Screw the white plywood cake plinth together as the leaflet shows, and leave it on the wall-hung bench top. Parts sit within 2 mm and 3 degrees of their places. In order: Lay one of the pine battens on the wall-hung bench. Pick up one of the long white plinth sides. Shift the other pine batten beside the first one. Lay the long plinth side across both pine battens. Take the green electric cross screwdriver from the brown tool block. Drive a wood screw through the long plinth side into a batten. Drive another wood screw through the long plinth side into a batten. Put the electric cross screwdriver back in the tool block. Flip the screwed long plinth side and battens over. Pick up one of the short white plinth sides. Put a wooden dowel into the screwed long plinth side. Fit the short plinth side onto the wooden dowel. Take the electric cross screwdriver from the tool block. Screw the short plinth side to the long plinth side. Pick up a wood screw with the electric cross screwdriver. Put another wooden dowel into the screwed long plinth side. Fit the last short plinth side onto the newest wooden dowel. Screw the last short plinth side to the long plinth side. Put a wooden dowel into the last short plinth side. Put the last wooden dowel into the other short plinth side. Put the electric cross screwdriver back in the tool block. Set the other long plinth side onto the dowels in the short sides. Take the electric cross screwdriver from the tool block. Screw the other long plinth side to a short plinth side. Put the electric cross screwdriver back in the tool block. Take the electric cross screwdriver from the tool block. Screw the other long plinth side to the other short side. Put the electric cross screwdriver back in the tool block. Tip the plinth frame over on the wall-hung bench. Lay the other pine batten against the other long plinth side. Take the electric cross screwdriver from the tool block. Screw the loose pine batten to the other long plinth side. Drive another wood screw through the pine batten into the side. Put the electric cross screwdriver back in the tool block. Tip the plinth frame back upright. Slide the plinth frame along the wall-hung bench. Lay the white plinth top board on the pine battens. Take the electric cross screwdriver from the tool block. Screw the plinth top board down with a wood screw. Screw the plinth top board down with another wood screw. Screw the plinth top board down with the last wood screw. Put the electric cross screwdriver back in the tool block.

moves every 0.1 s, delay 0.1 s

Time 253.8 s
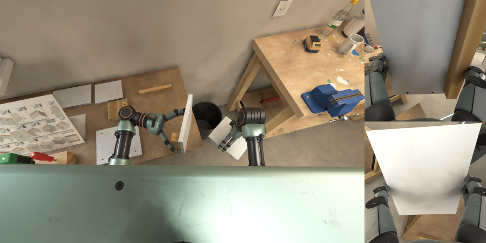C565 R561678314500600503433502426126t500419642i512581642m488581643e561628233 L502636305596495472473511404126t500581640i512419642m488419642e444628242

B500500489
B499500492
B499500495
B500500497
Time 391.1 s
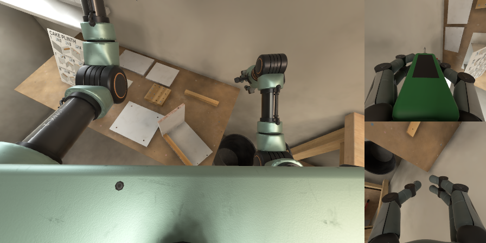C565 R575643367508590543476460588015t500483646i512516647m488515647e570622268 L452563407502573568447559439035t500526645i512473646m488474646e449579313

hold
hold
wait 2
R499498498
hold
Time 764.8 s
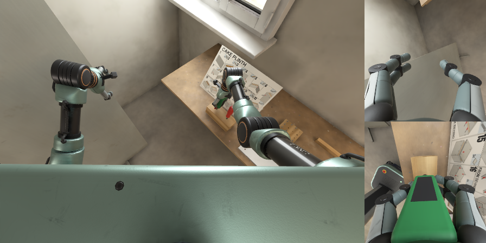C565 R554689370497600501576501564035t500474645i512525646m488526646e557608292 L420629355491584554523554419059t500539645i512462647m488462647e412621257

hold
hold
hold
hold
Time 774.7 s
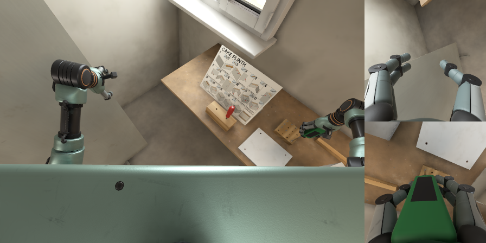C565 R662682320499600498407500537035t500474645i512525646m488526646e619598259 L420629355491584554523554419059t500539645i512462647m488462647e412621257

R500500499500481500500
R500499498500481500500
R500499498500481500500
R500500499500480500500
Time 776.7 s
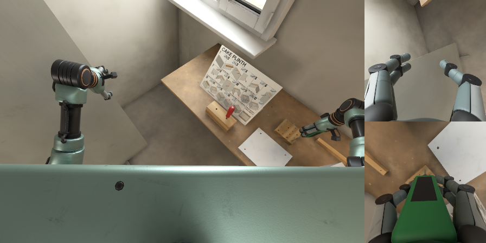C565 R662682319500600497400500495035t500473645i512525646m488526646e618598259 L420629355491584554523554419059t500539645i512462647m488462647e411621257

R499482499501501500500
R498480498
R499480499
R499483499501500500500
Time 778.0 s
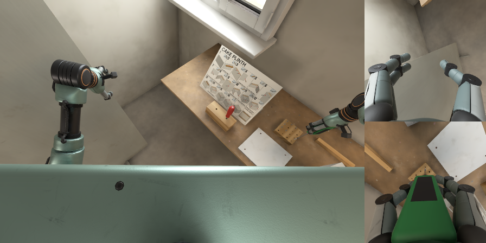C565 R662671319500600499400500496035t500473645i512525646m488526646e624593252 L420629355491584554522554419061t500540646i512462647m488462647e411621257

Lt500529500i500469500m500469500
Lt500525498i500475498m500475498
Lt500517497i500485497m500485497
hold
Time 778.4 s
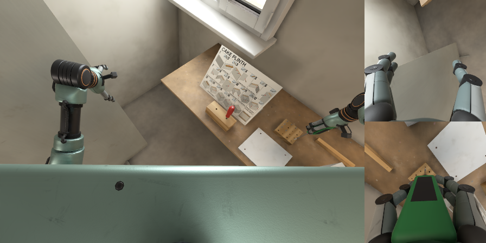C565 R662671319500600499400500496035t500473645i512525646m488526646e624593252 L420629355491584554522554419126t500572646i512429647m488429647e411621257

Rt500542477m500464483
Li500498500
Lm500499500
R498493500501500499500
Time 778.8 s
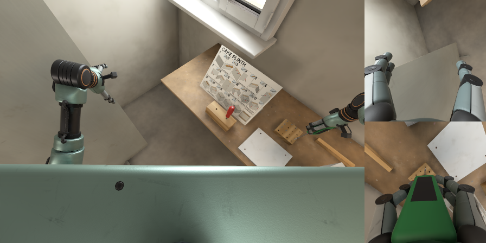C565 R662671319500600499400500496035t500473645i512525646m488526646e624593252 L420629355491584554522554419126t500575645i512426646m488427646e411621257

R496486502503500498500
R492479506505500497500
R485474512506500498500
R477471518507499500500
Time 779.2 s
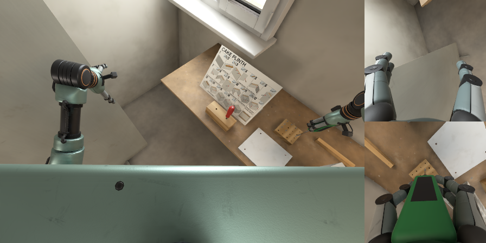C565 R659664323503600505400503496035t500473645i512525646m488526646e627589248 L420629355491584554522554419126t500575645i512425646m488426646e411621257

R471469523508499502500
R466469525508499503500
R464470523508499504500
R462470520508499504500
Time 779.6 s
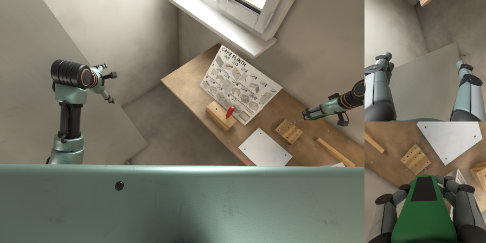C565 R646652333499599516400500495035t500473645i512525646m488526646e630585246 L420629355491584554522554419126t500575645i512425646m488426646e411621257

R462469517508499505500
R461470515507499505500
R460469514507499505500
R459470511507499506500
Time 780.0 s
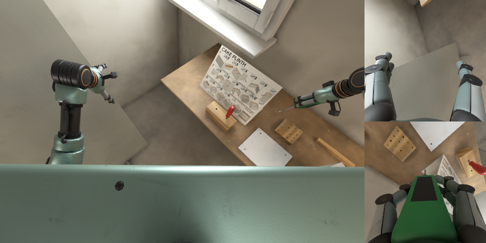C565 R631642340494597525400495494035t500473645i512525646m488526646e631582246 L420629355491584554522554419126t500575645i512425646m488426646e411621257

R458470509507499506500
R458470507506499506500
R458469505506499506500
R458469503506499505500
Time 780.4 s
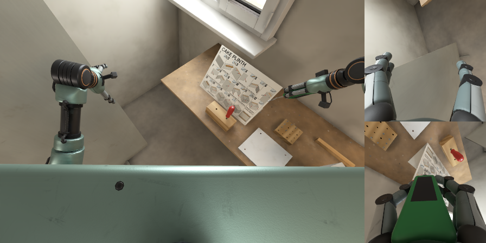C565 R612628345484592535401487491035t500473645i512525646m488526646e633577246 L420629355491584554522554419126t500575645i512425646m488426646e411621257

R458469501507499505500
R460470500507499504500
R464472498507499504500
R469475498507498503500
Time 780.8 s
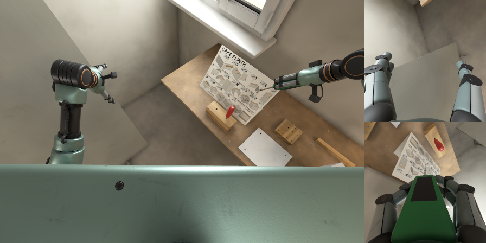C565 R595616346479587544402482489035t500473645i512525646m488526646e635573246 L420629355491584554523554419126t500575645i512425646m488426646e411621257

R475479497506498502500
R480483498505499502500
R487488498504500501500
R492492498
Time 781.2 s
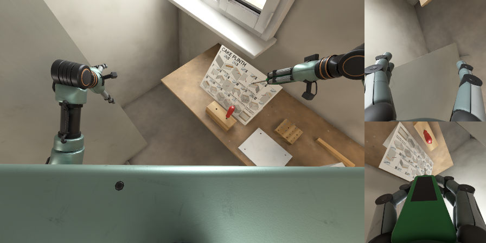C565 R587610346476584549403481486035t500473645i512525646m488526646e636570246 L420629355491584554523554419126t500575645i512425646m488426646e412621257

hold
R499497498500499500500
hold
hold
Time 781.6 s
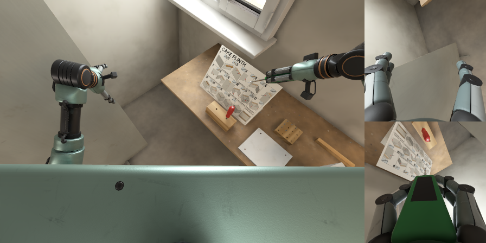C565 R586609346476583550403481485035t500473645i512525646m488526646e636570246 L420629355491584554523554419126t500575645i512425646m488426646e411621257

B500500498
B500500493
B500500485
B500499477
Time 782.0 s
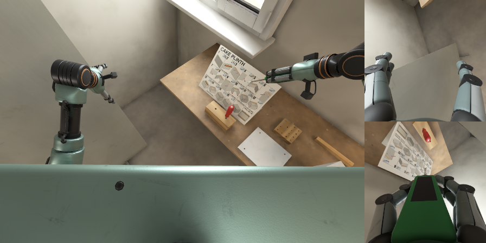C565 R586609346476583550403481485035t500473645i512525646m488526646e636570246 L420629355491584554523554419126t500575645i512425646m488426646e412621256

B500499470
B499499462
B499499454
B499499448
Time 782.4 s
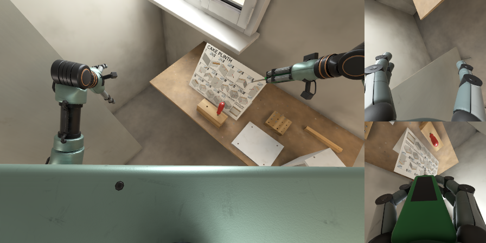C565 R586609346476583550403481485035t500473645i512525646m488526646e635570248 L420629355491584554523554419126t500575645i512425646m488426646e411621255

B499499442
B499499435
B499498430
B499498427
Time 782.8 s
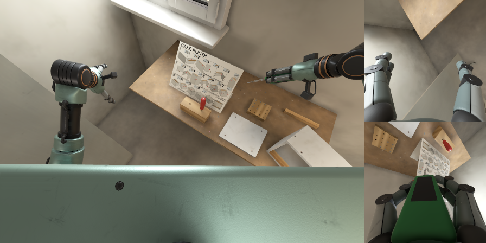C565 R586609346476583550403481485035t500473645i512525646m488526646e635570250 L420629355491584554523554419126t500575645i512425646m488426646e411621254

B499498423
B499499420
B499498416
B499498417
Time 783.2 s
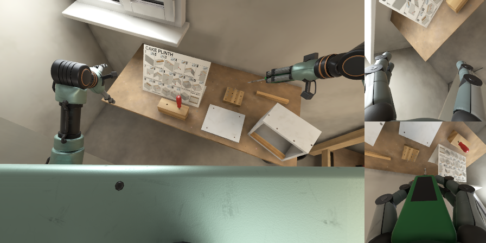C565 R586609346476583550403481485035t500473645i512525646m488526646e635570250 L420629355491584554522554419126t500575645i512425646m488426646e410621254

B499498417
B499498414
B499498416
B499498418
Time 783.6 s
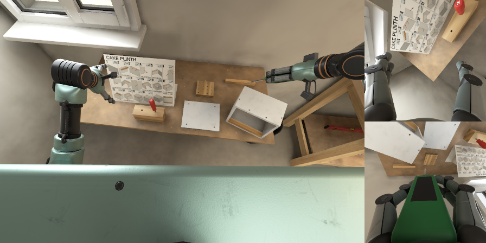C565 R586609346476583550403481485035t500473645i512525646m488526646e635570251 L420629355491584554523554419126t500575645i512425646m488426646e410621254

B499499421
B499499423
B499498427
B499498430
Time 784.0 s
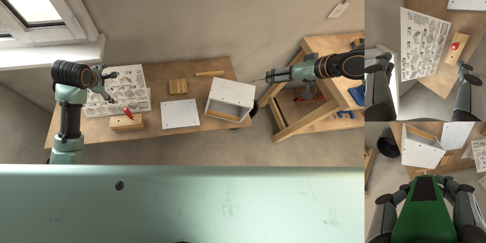C565 R586609346476583550403481485035t500473645i512525646m488526646e635570250 L420629355491584554523554419126t500575645i512425646m488426646e410621254

B499499438
B499499441
B500499447
B500499456
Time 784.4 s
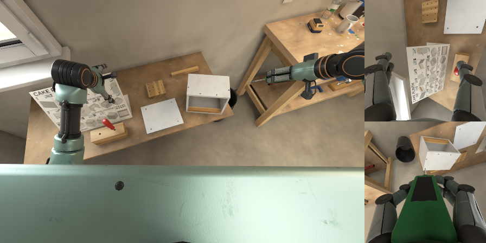C565 R586609346475583550403480485035t500473645i512525646m488526646e636570246 L420629355491584554522554419126t500575645i512425646m488426646e411621257

B500499463
B499499470
B499499477
B500500485
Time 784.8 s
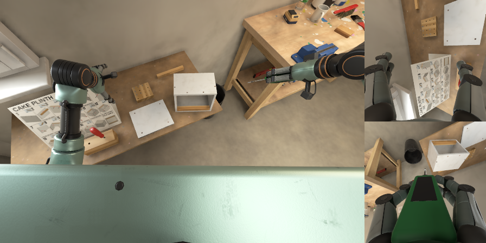C565 R586609346476583550403481485035t500473645i512525646m488526646e636570247 L420629355491584554523554419126t500575645i512425646m488426646e411621256

B500500492
hold
hold
hold
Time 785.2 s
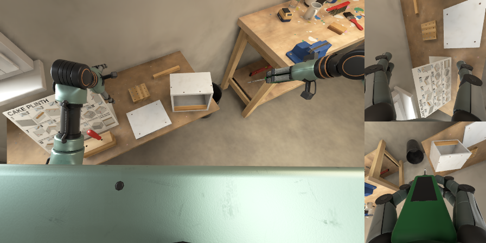C565 R586609346476583550403481485035t500473645i512525646m488526646e636570246 L420629355491584554523554419126t500575645i512425646m488426646e412621257

hold
hold
R496500500501502499500 L505502500499501498500t500492500i500507500m500507500
R492502504503505499500 L511505502498501496500t500487500i500513500m500513500
R487503509504509499500 L518507504497502493500t500488500m500512500
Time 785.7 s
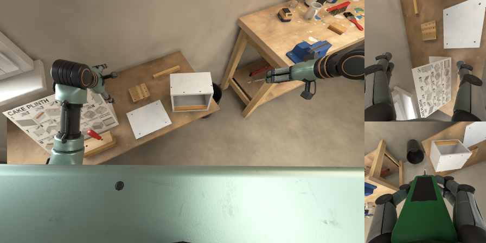C565 R585609347477583551403481487035t500473645i512525646m488526646e633579248 L421630356493584553523553418124t500571646i512430647m488430647e414622258

R485504512504511498500 L522509505497502491500t500491500i500511500m500511500
R482505513504511498500 L523510505497503491500t500493500i500511500m500512500
R482505513502511499500 L522509505497503492500t500494500i500512500m500512500
R482504513501512499500 L521509504497502492500t500495500i500511500m500512500
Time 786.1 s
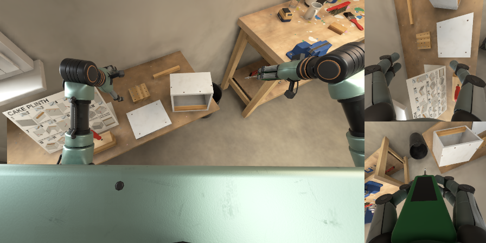C565 R580612352485580558401483498035t500473645i512525646m488526646e618601253 L430634358503587550526547416099t500559646i512442647m488443647e419623260

R480505515499511500500 L522509504497502491500t500494500i500511500m500512500
R477507518496511500500 L522509505497503491500t500493500i500512500m500512500
R475508521494510501500 L523510505496503491500t500492500i500512500m500512500
R472509524490508502500 L526512506496503490500t500491500i500512500m500512500
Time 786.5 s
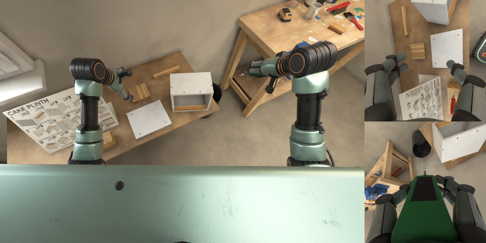C565 R571615360496582557403483517035t500473645i512525646m488526646e580620269 L441638361517588544528539412075t500551646i512458647m488459647e427623264

R470510527486505502500 L531513507495504488500t500491500i500512500m500512500
R469509528484501502500 L535515508495504487500t500491500i500512500m500512500
R472509526483497501500 L536515508495504487500t500491500i500512500m500511500
R475508523484493500500 L536515508495504487500t500488500i500506500m500505500
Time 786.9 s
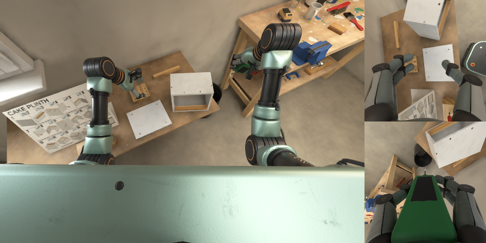C565 R558621371496592539404485525035t500473645i512525646m488526646e560613286 L456645364535587536529527408051t500541646i512472647m488473647e435623268

R477506521485491500500 L536515507495504487500t500488500i500506500m500504500
R480505519487490499500 L536514507495504487500t500488500i500503500
R483504516489489497500 L533513507495503488500t500495499i500506499m500506499
R484504514490489497500 L530512507496503489500t500481494i500516495m500516495
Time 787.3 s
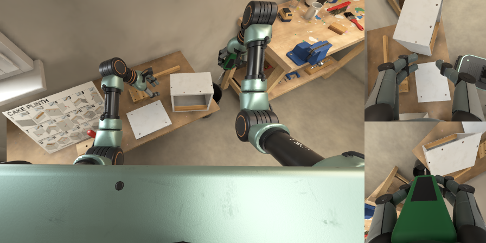C565 R550624379493598519402490517035t500473645i512525646m488526646e554603297 L469651367550582528528516405033t500529646i512478647m488478647e439621272

R486503512492490497500 L526511506496503490500t500495499i500503499m500504499
R488502509494492496500 L523510504497502491500t500484495i500509497m500509497
R490501507495493496500 L520508503498502493500t500505503i500491503m500491503
R492500506496494497500 L517506502498502494500m500492502
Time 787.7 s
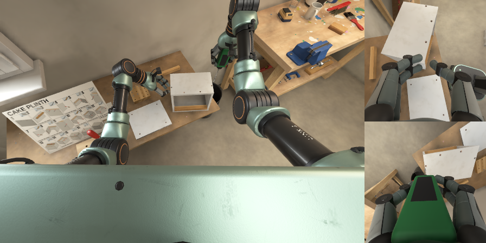C565 R544627385496600505400496503035t500473645i512525646m488526646e550592305 L481656370563575521525506403013t500517643i512486645m488487644e443618277

R494499504497495498500t500542478m500464482 L513504502498501495500i500492502
R496499502498496498500 L510504501498501496500
R497499501499497499500 L507502501
hold
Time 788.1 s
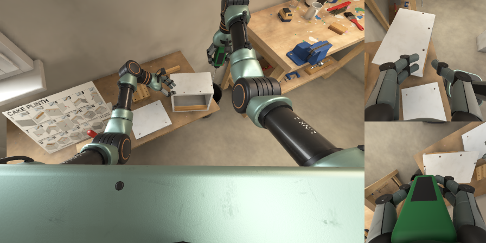C565 R541628387500600499400500495035t500473645i512525646m488525646e548585309 L488659371569570517523500403025t500521646i512480647m488479646e445616281

L501499498
hold
L501499498500500499500
hold
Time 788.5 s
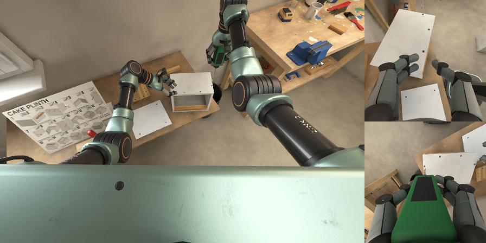C565 R541628388500600499400500493035t500473645i512525646m488525646e548584310 L489659371569570517523500403025t500522646i512479646m488479646e445616281

hold
hold
hold
hold
R502498497
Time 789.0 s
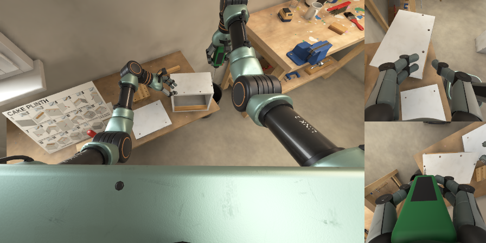C565 R541628388500600499400500494035t500473645i512525646m488525646e548584310 L489659372570569516523500403025t500522646i512479646m488479646e445616282

hold
hold
R500497498
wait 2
R500499498
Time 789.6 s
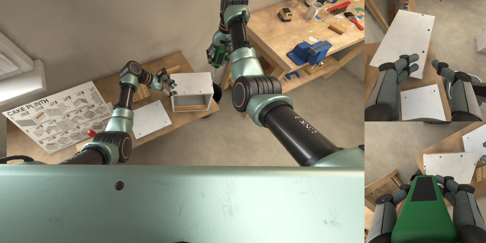C565 R541628388500600499400500494035t500473645i512525646m488525646e548584309 L489660371570570516523500403025t500522646i512479646m488479646e445616282

R501501497
R502502496499500500500
R502502496
R502502497
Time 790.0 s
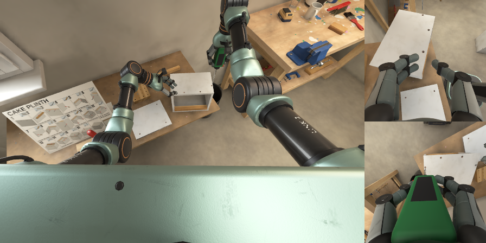C565 R542630387500600498400500494035t500473645i512525646m488525646e549585309 L489660372570570516523500403025t500522646i512479646m488479646e445616282

hold
R500499498
hold
hold
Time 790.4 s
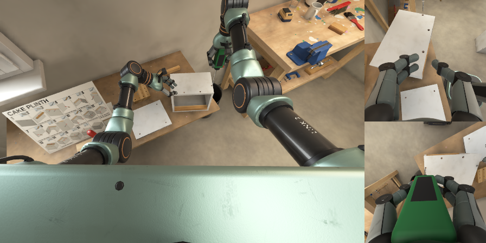C565 R542631387500600498400500494035t500473645i512525646m488525646e549585309 L489660372570570516523500403025t500522646i512479646m488479646e445616282

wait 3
R499499497
R499500497
R498502498
R499502498
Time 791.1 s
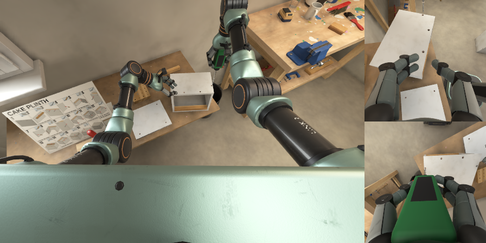C565 R541631387500600498400500494035t500473645i512525646m488525646e549585309 L489660372570570516523500403025t500522646i512479646m488479646e445616282

R499502498
R500503498
R500503498
R501502497501500501500
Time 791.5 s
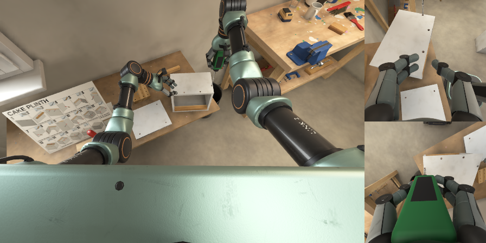C565 R541633387500600498400500494035t500473645i512525646m488525646e549586309 L489660372570570516523500403025t500522646i512479646m488479646e445616282

R501502498
R500502498
R500502498
R500502498
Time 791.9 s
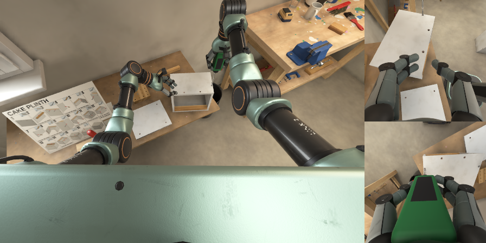C565 R541635387500600499400499494035t500473645i512525646m488525646e549587308 L489659372570570516523500403025t500522646i512479646m488479646e445616282

R500503498
R500502498
R500502498
R500502498
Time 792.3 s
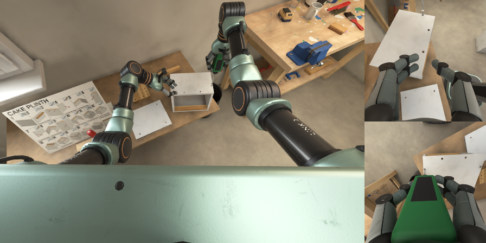C565 R541637387500600499400499494035t500473645i512525646m488525646e549587308 L489660372570570516523500403025t500522646i512479646m488479646e445616282

hold
hold
hold
hold
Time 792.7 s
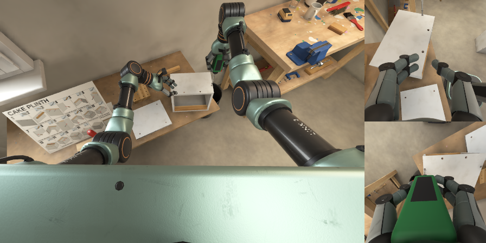C565 R541637387500600499400500494035t500473645i512525646m488525646e549587309 L489660372570569516523500403025t500522646i512479646m488479646e445616282

hold
L499502499
L499505498
L500509498
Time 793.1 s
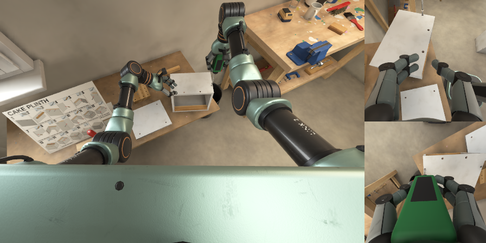C565 R541637387500600499400500493035t500473645i512525646m488525646e549587309 L489660372570569516523500403025t500522646i512479646m488479646e445616282

L500512497
L500512498
L499510498
L499507499
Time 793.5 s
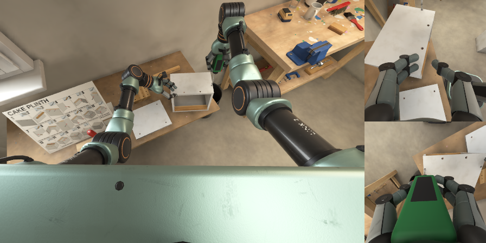C565 R541637387500600499400500493035t500473645i512525646m488525646e549587309 L489665371570569516523500403025t500522646i512479646m488479646e445616282

L500504499
hold
L500499499
hold
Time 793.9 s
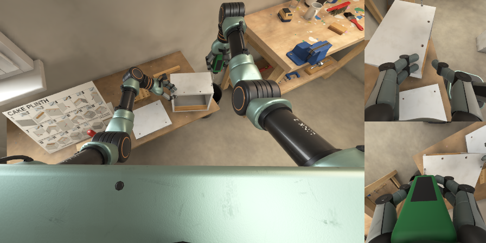C565 R541637387500600499400500493035t500473645i512525646m488525646e549587309 L489667371570569516523500403025t500522646i512479646m488479646e445616282

hold
hold
hold
L500500499
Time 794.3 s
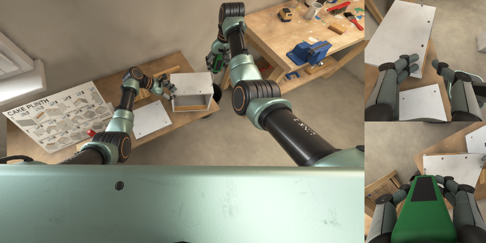C565 R541637387500600499400500493035t500473645i512525646m488525646e549587309 L489667371570569516523500403025t500522646i512479646m488479646e445616282

L500502499
L500505499
L500506499
L500508498
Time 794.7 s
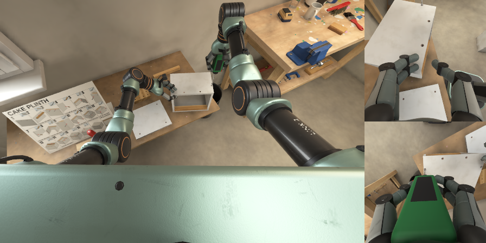C565 R541637387500600499400500493035t500473645i512525646m488525646e549587309 L489668371570569517523500403025t500522646i512479646m488480646e445616282

hold
L500508497m500497502
L500509497
Lm500496503
R499501499499500500500
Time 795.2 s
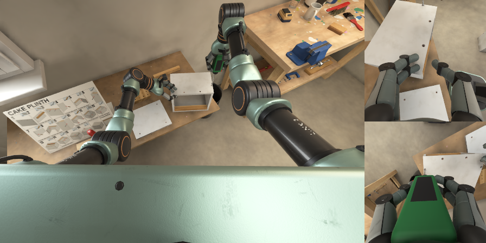C565 R541637388500600499400500493035t500473645i512525646m488525646e549587309 L489668373570569518523502403024t500522646i512479646m488482645e445616284

Lm500494504
hold
Lm500493504
Lm500492504
Lm500491504
hold
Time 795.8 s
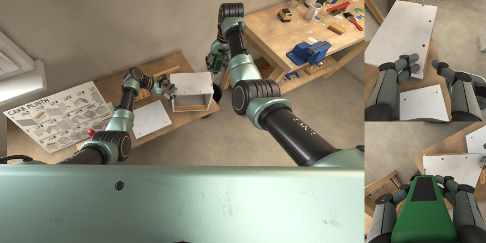C565 R541637388500600499400500493035t500473645i512525646m488525646e549587310 L489668373570569518523502403024t500522646i512479646m488482645e445616284

R500503499 L500510496m500490505
R500504499 Lm500489505
R500505499 L500509496
R500506500 Lm500488504
hold
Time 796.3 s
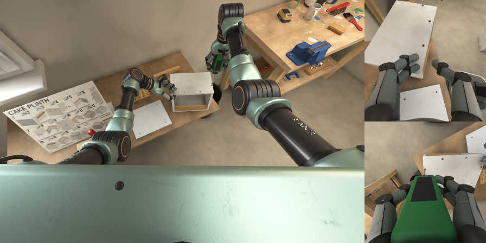C565 R541638388500600500400500493035t500473645i512525646m488525646e549587310 L489668373570569518523502403024t500522646i512479646m488481647e445616284

Lm500488503
R500506499
R500507499
Lm500488504
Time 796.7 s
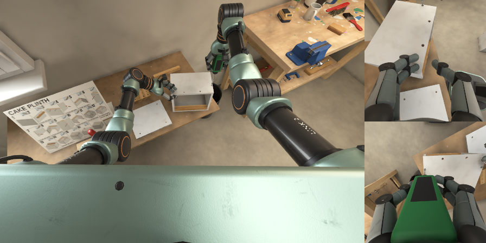C565 R541638388501600500400500493035t500473645i512525646m488525646e549586310 L489668373570569518523502403025t500522646i512479646m488480646e445616284

Lm500487504
hold
hold
R500507499
